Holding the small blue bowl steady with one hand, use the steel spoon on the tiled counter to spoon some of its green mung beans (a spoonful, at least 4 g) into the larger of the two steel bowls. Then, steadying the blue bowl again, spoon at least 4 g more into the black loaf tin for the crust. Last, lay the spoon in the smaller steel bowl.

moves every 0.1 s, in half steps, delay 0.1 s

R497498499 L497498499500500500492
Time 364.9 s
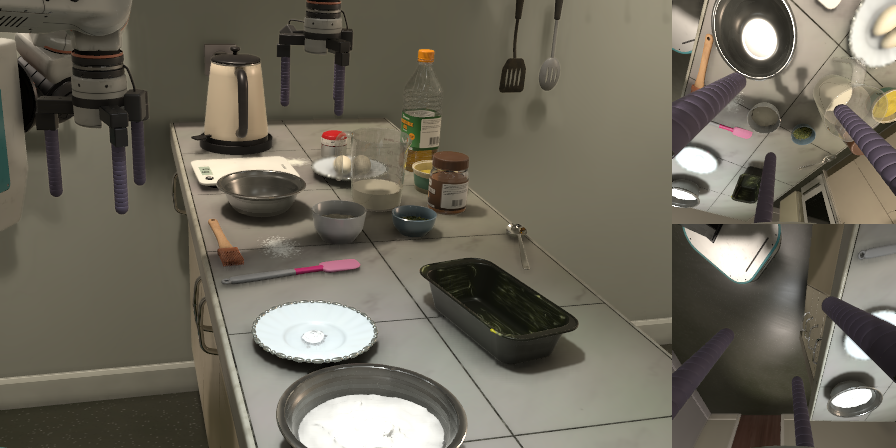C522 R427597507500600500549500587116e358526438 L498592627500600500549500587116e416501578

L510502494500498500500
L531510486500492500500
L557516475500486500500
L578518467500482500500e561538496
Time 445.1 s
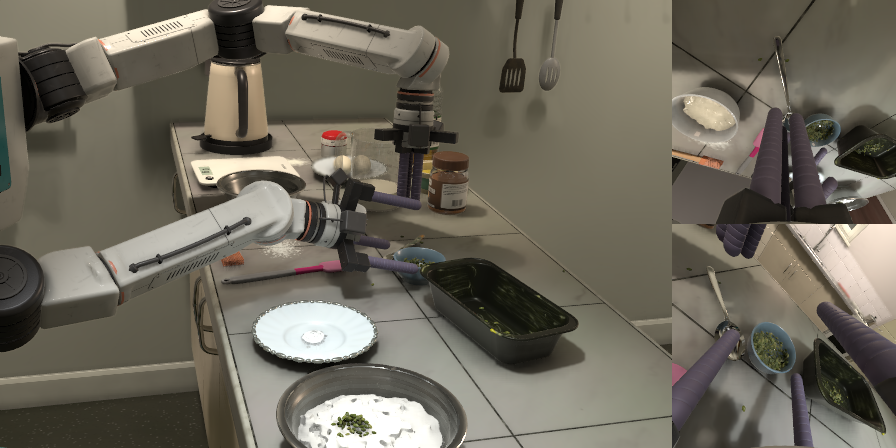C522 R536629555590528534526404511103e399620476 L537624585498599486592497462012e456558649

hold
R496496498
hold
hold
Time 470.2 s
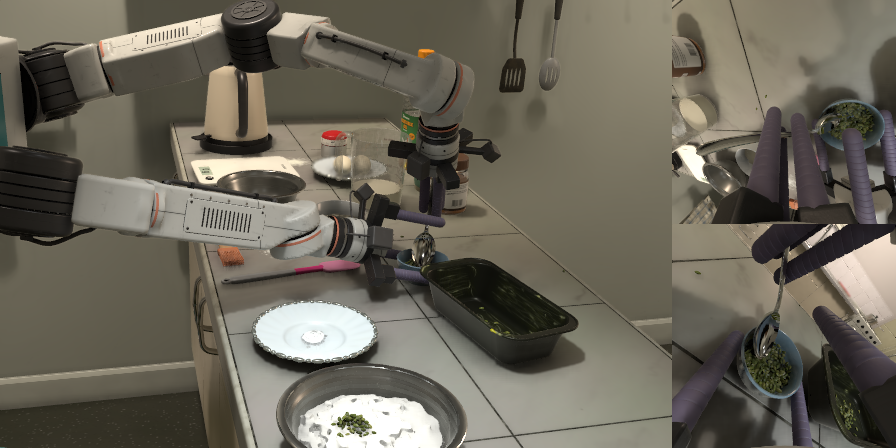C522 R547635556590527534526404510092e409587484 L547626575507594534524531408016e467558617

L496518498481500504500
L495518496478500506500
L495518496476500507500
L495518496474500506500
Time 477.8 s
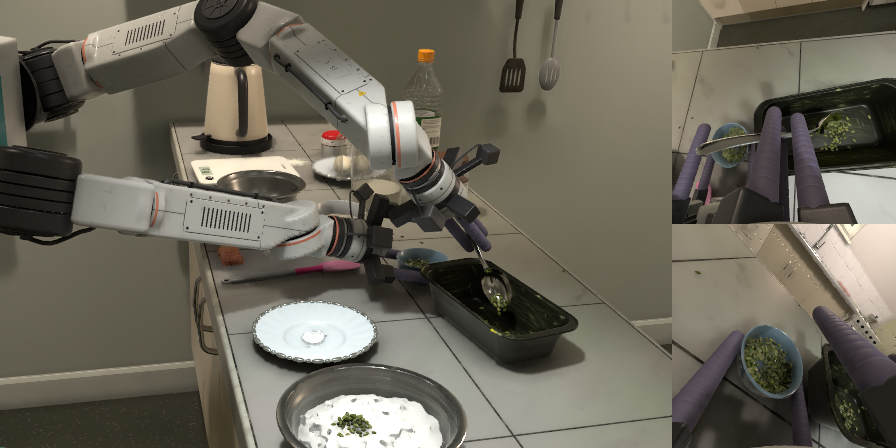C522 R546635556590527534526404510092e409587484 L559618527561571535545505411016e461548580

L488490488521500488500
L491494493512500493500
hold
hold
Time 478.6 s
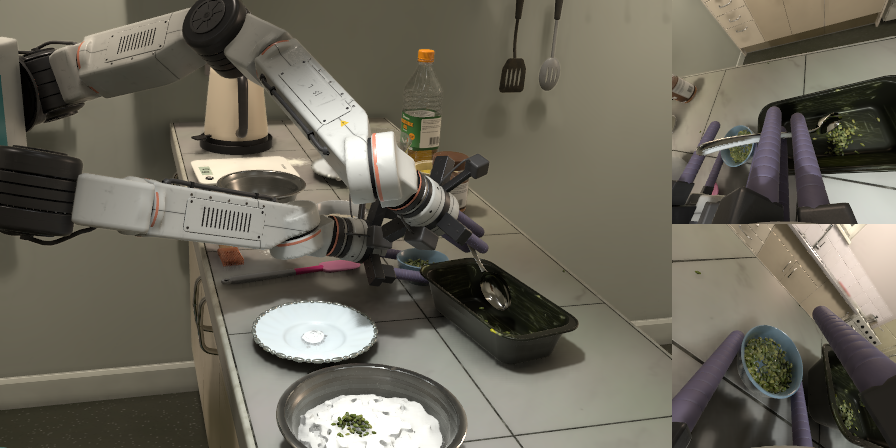C522 R546635556590527534526404510092e409587484 L558617524567558546546515413016e458551571

R480484493 L496420500
R464474487 L494412506e492478507
R451466480 L479418524495498503500e497464534
R443464475e483474436 L463436548491496508500
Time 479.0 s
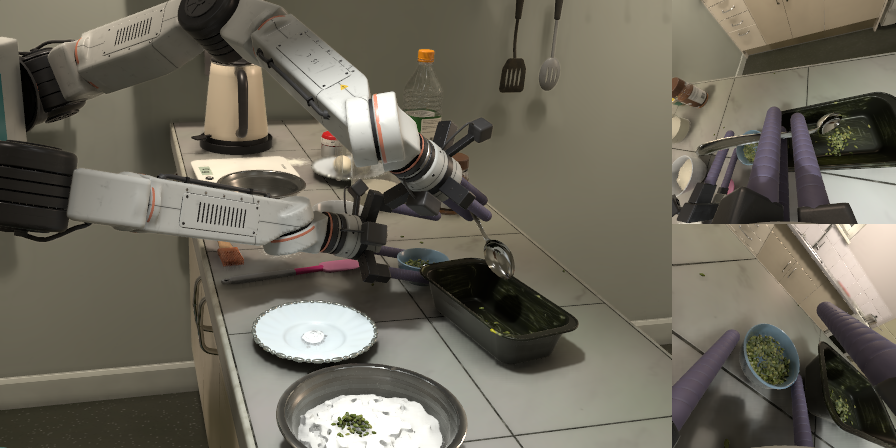C522 R542631554590527534526404510103e408581476 L557600525567559545546515413016e456541577

R436464466e474472425 L452466568486494511500
R431470455e466470420 L445494579482494513500
R434478439e460474417 L441512584482494513500
R439482429 L438514583482492513500
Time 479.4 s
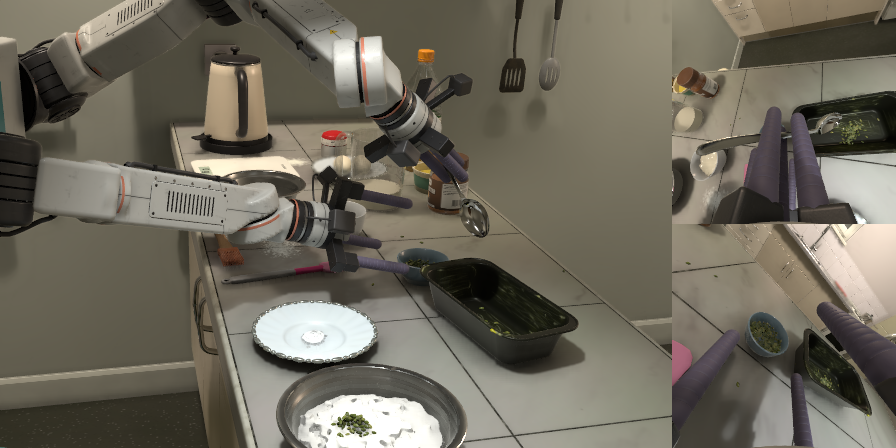C522 R528625546590527533526404510103e401574459 L547595540561569540548508413016e455530599

R441488424 L435518586481492516500
R443488424 L435518586481492516500e488498612
R454490434 L436518587481492516500e486510613
R464494452 L436520585481494516500e480516612
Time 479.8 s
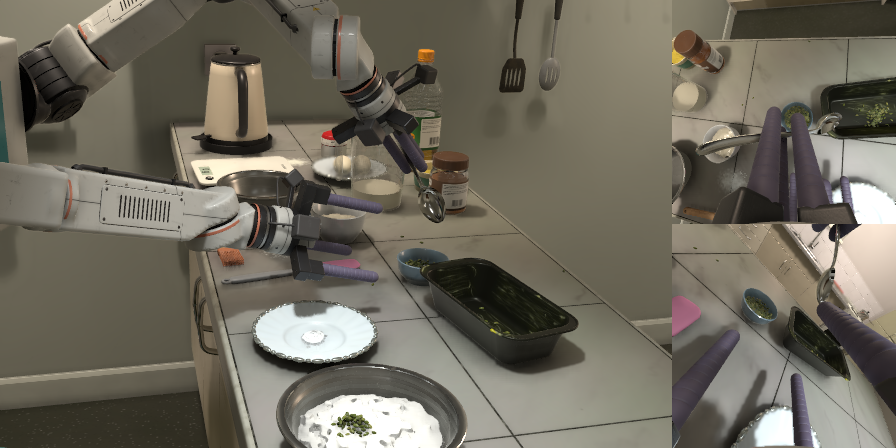C522 R517622531590527533525404510103e393572446 L535598557553578533551501414016e452527619

R479498473 L437520586481494516500e476524612
L437520586483492515500e472534610
L435520583483492515500e467544606
L436520580483492515500e465554602
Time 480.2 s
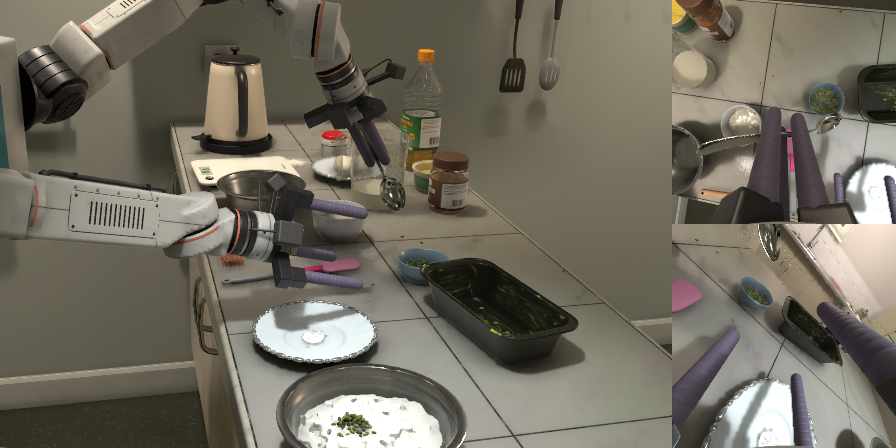C522 R512622525590528534526404510103e388571439 L521603577542588522556494417016e443535651

L439516574484494512500e465562593
L443516569486494511500e465572586
L448516561488494512500e469576572
L456514552490496511500
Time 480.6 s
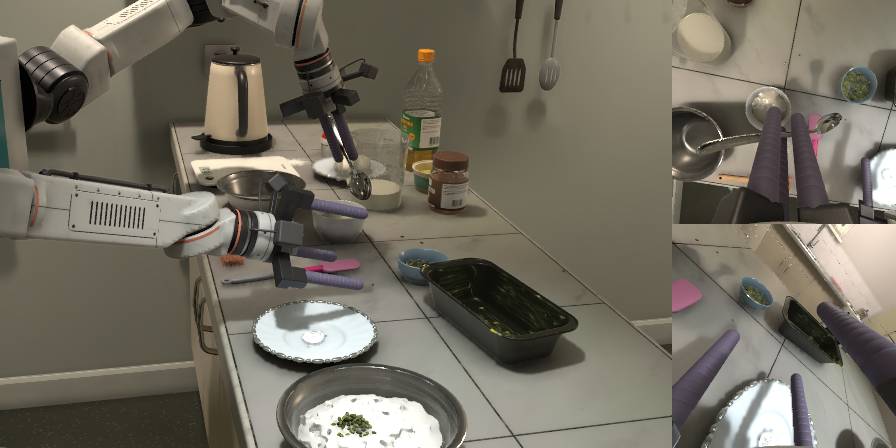C522 R512622525590528534526404510103e388571439 L510606591535593513559488420016e437547668

L461512544492496510500
L464510540492496510500
L464510540491496508500
L462512541491496508500
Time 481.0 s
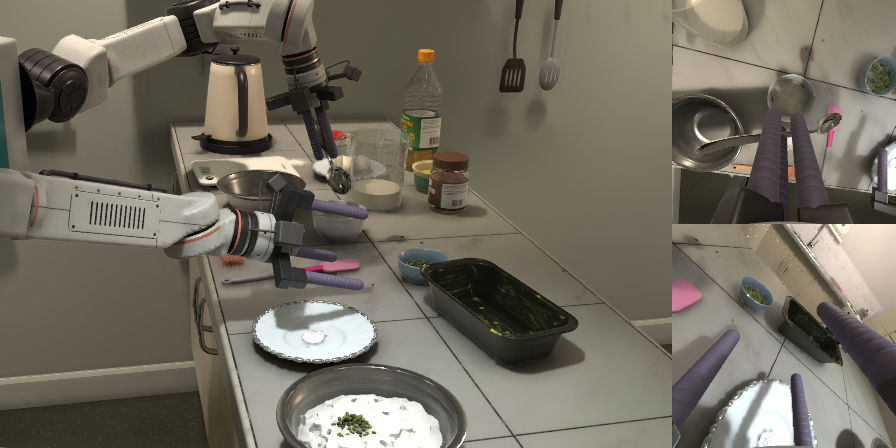C522 R512622525590528534526404510103e388571439 L502608601529596506562486423016e431565679

L463512543493496509500
L465512542493496509500e478584511
L459512545491496508500e468574509
L453514554489496509500e456576512
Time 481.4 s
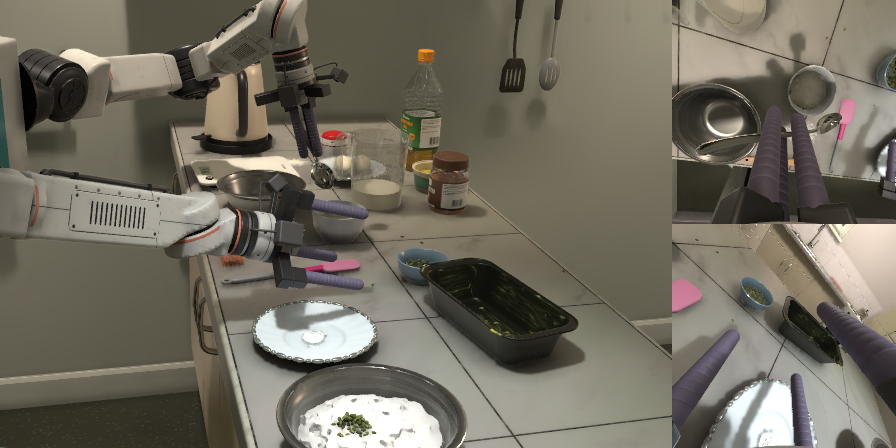C522 R513622525590528534526404510103e388571439 L495611610524597499564483425016e427590683

L447514560488496512500e451572511
R497496499 L442516567487494513500
L436518573485494514500
L431520576483494515500
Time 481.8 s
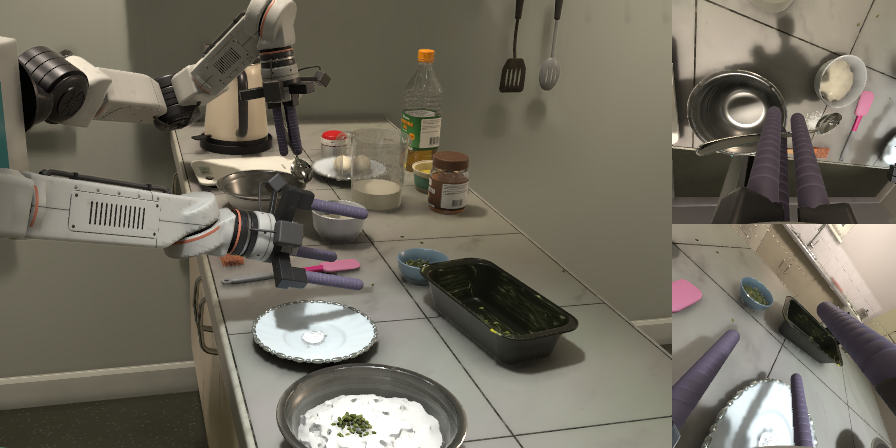C522 R512622525590528534526404510103e388571439 L484614623518598490568480429016e415608686

L431520576483494515500
L441518565485494514500
L452512549488496512500e435498516
L471506529495498508500e459488513
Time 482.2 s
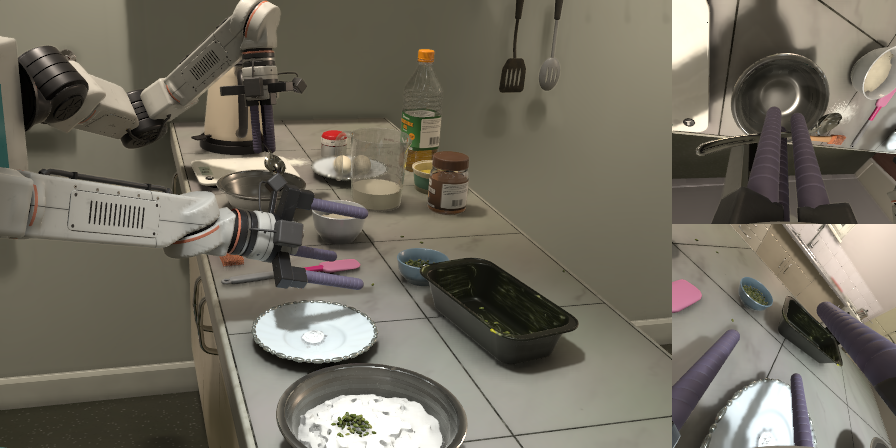C522 R512622525590528534526404510103e388571439 L471619639510597477573477435016e396617689

hold
hold
hold
hold
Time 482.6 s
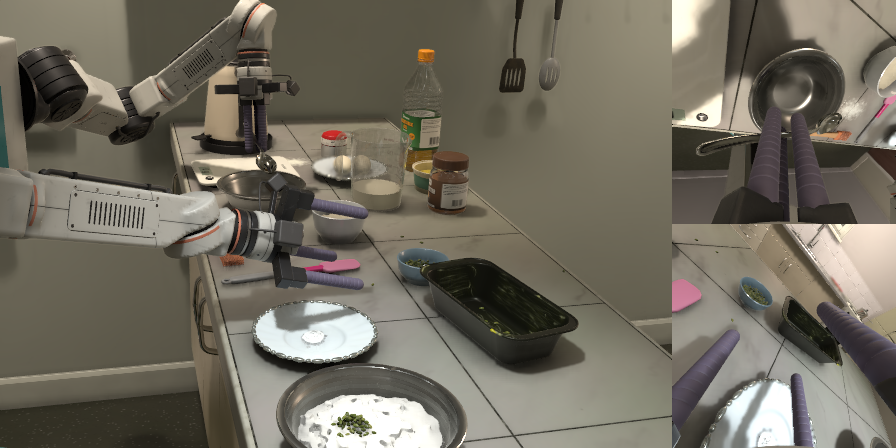C522 R513622525590528534526404510103e388571439 L468620642506597475574479436016e390615690

hold
L497518499e493512497
R497498499 L499540498e484524493
L500552500e480528491
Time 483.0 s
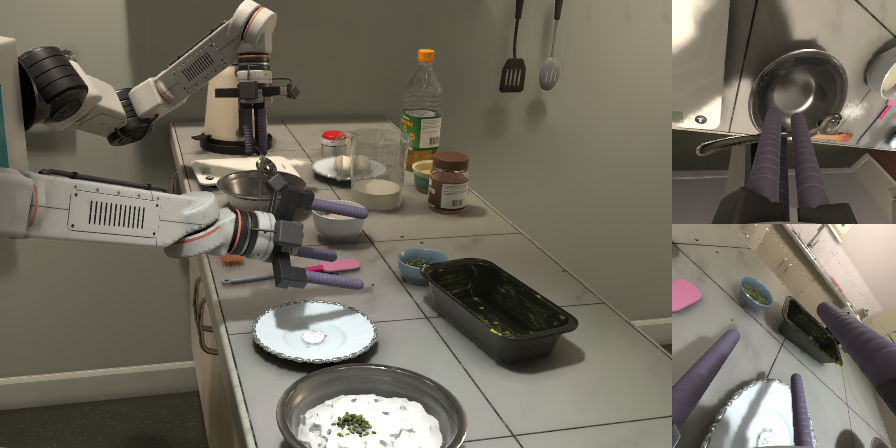C522 R512622525590528534526404510103e388571439 L468623642506597475574479436016e389616690

L500552500e477524493
L498546501e478518494
L498536501e482512497
L497528499e486508497
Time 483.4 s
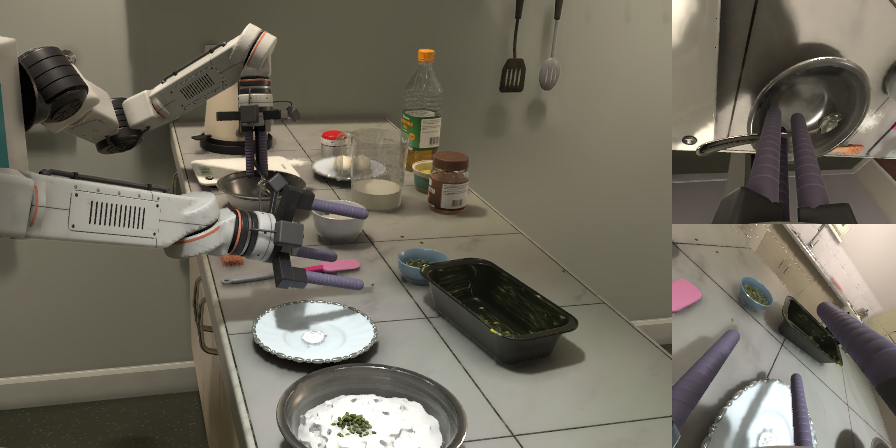C522 R512622525590528534526404510103e388571439 L468635642506597475574479436016e384621688

L497520499499500498510e491508496
L497510499499500498508
hold
hold
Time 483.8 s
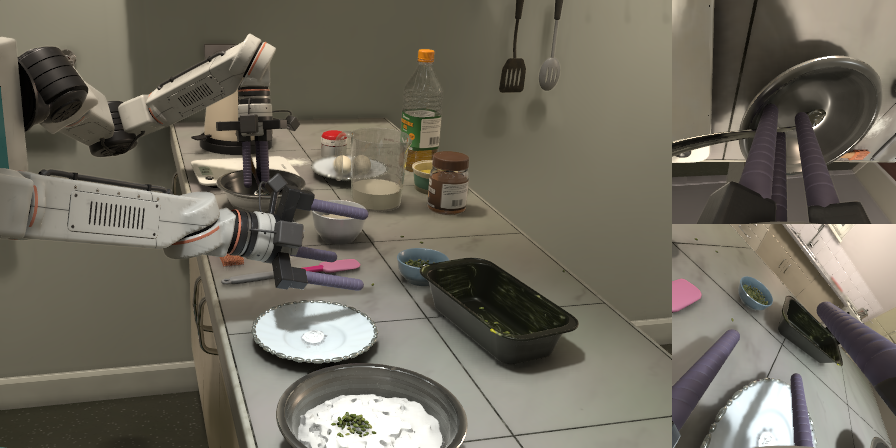C522 R512622525590528534526404510103e388571439 L468638642507596474574478436026e382623688

hold
hold
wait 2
L496476505
L494454510
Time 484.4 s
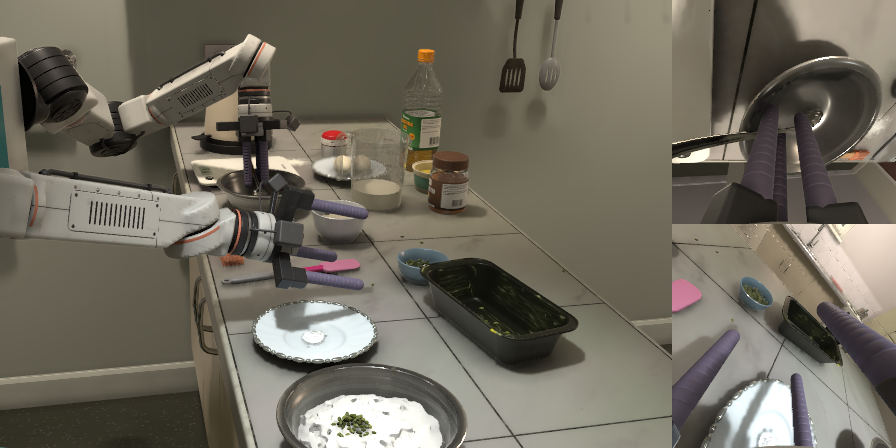C522 R512622525590528534526404510103e388571439 L468638642507596474574478436024e382623688

L494442513
L494436510
L502428499501498502500
L513428483503496501540
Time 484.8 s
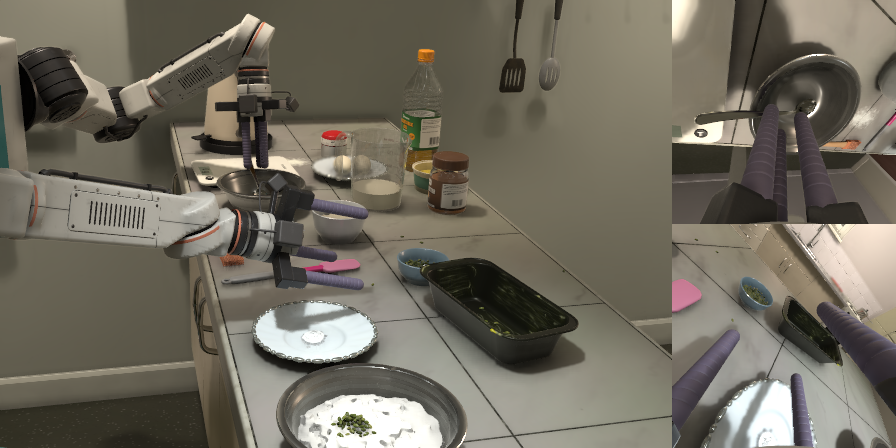C522 R512622525590528534526404510103e388571439 L467627645507596474574478436024e383614692

L533452457504494502540
L552482434504490502540e583462495
L562500424507488503540e589468489
L562504424505486501540
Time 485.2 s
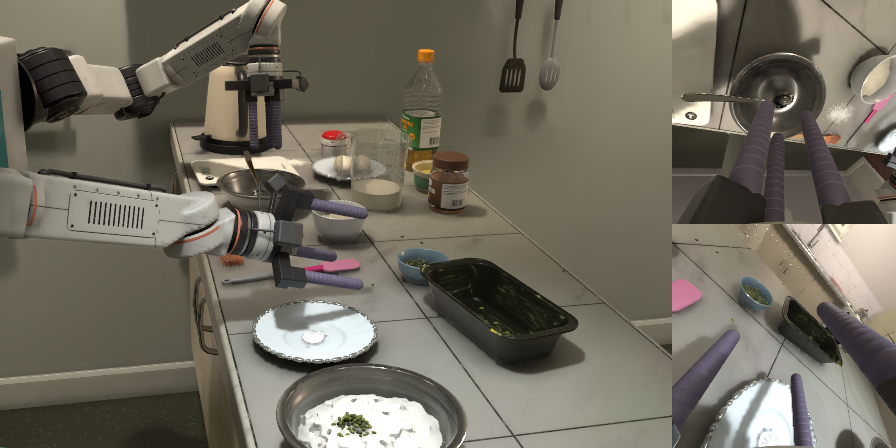C522 R512622525590528534526404510103e388571439 L476617634506597478578481440064e401600693

L561506422505486501540
L561506422505486501529
L561506422505486501500
L561504422505488501500
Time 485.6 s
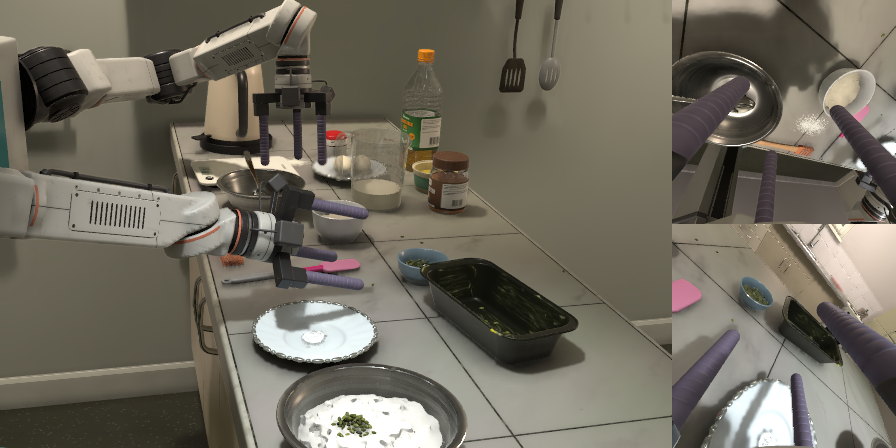C522 R513622525590528534526404510103e388571439 L489619620505598483584486447107e415591689

L562504424504488500500
L562506424503486501500
L562506424503486501500
L562504424505486501500
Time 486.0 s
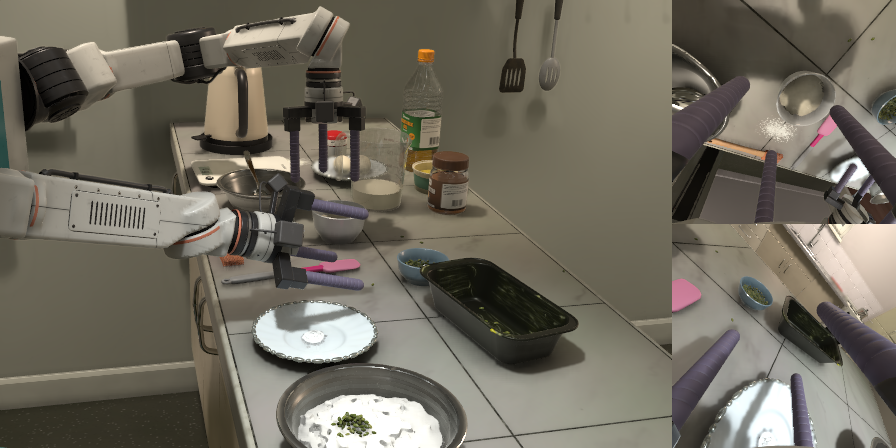C522 R513622525590528534526404510103e388571439 L503620603504599487589490455107e432577680

L562504421505488501500
L562504421504488500500e568458415
L562506424504486500500e563468411
L563506425505486501500e559474404
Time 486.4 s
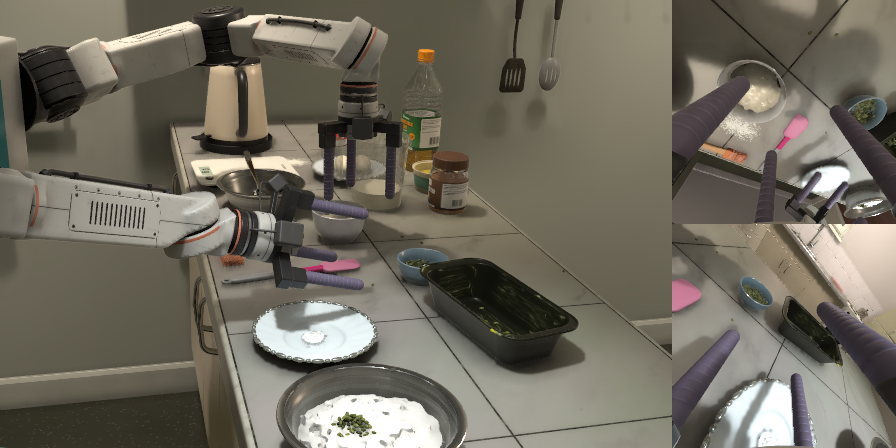C522 R513622525590528534526404510103e388571439 L517622586503600492593495463107e448565663

L562504424505488501500
L562504424504488500500
L562504424504486500500
L558504429504486500500
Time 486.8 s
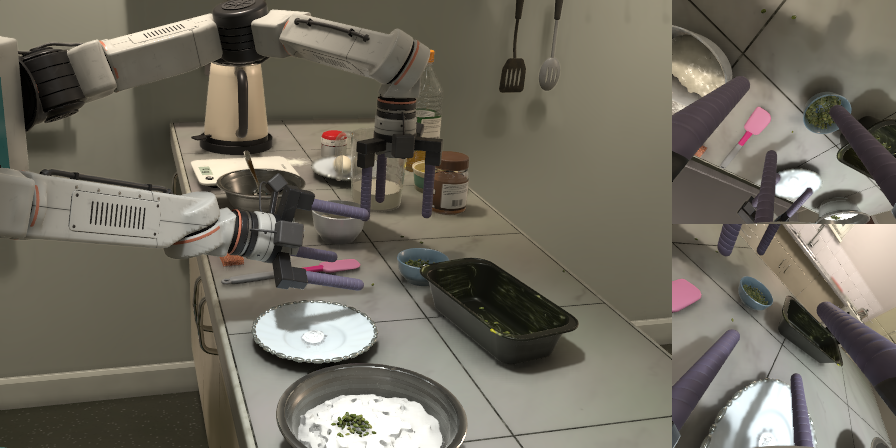C522 R513622525590528534526404510103e388571439 L532624567500600497596499473107e462558634

L550502440504490500500
L537500457504492500500
L520498479
hold
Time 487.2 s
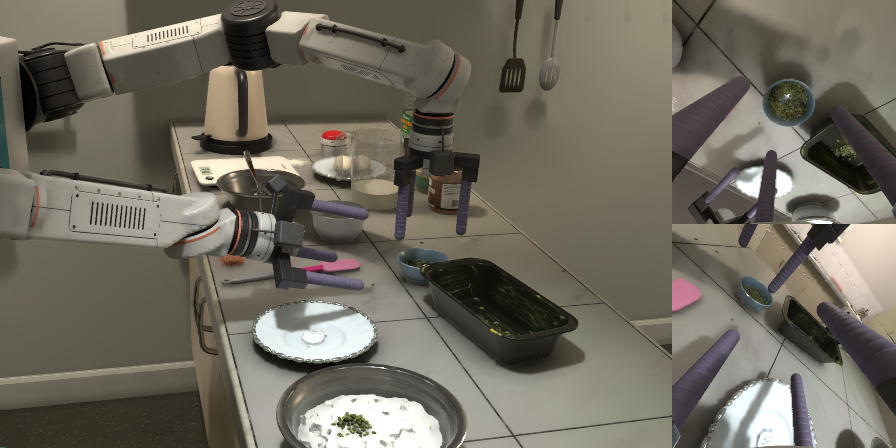C522 R513622525590528534526404510103e388571439 L542625555499600500598501480107e466558619

hold
L497496502
Le505512492
hold
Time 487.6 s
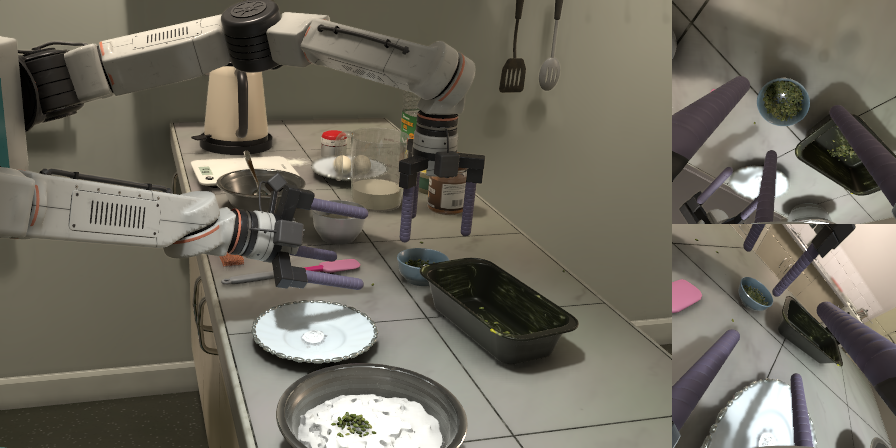C522 R512622525590528534526404510103e388571439 L543625555499600500598501481107e466558617

hold
L496520500
L495544499499502498500
L495558499
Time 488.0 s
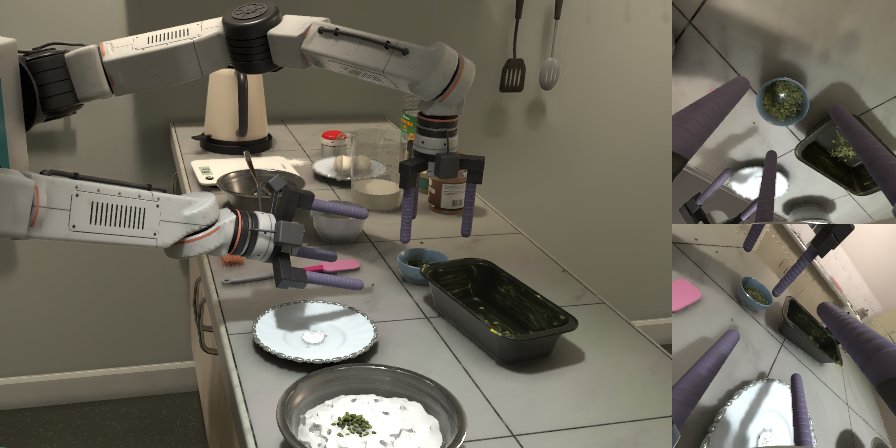C522 R512622525590528534526404510103e388571439 L543626555500600501598500481107e467559618

L497556499
L496552498
L496542498
L496524500e504522495
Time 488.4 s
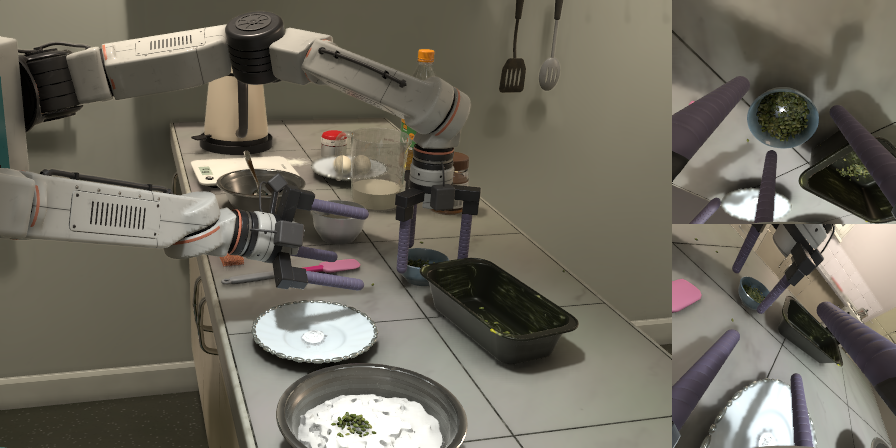C522 R513622525590528534526404510103e388571439 L542641554500600500598500480107e468564618

hold
hold
L497496499500500500473
hold
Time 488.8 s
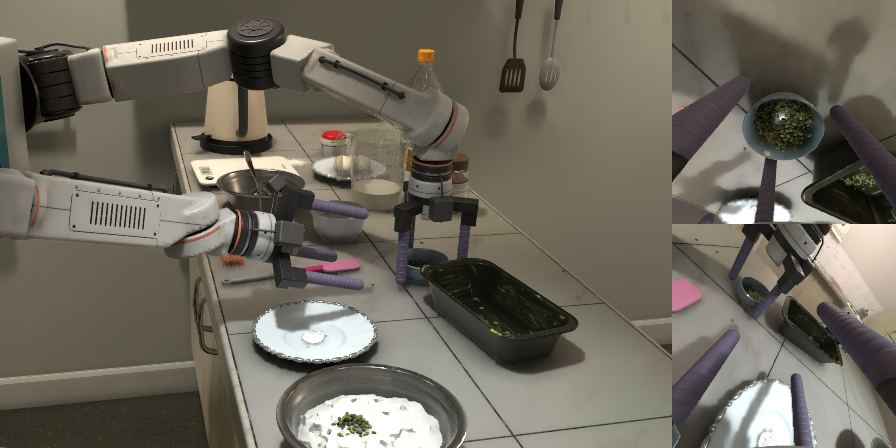C522 R513622525590528534526404510103e388571439 L542643555500600500598500480107e468566619

hold
hold
hold
hold
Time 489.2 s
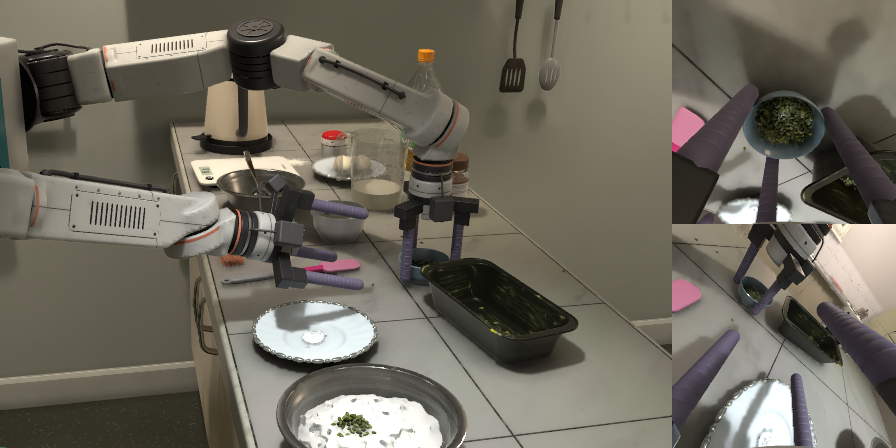C522 R513622525590528534526404510103e388571439 L542643555500600500598500480084e468566619

L497496499499500498495
hold
hold
hold
